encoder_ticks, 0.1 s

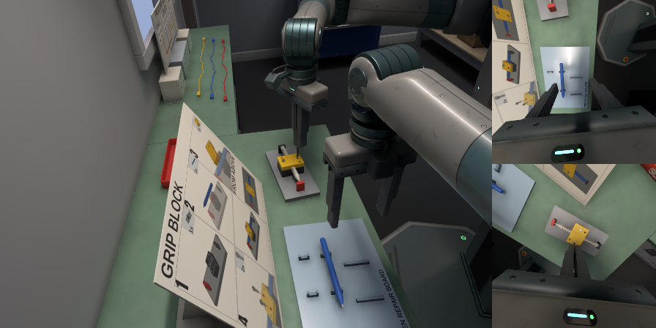R joints 94 4 -86 90 94 -95 -137, 553 100 103, 0 0 -100, 69 -73 0, 3. L joints 113 71 -97 131 -75 96 -6, 428 362 142, 0 0 -100, -91 -41 0, 82. Torso joints 603. Base. Camera 498 778 597, 22 -74 -64, -97 -21 -9
3122,2092,1075,3076,3121,972,493,3,3330,2854,942,3535,1190,3138,1982,82,603,0,0,2048

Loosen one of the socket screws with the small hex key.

3116,2092,1083,3072,3115,964,259,0,3330,2854,942,3535,1189,3137,1982,82,603,0,0,2048
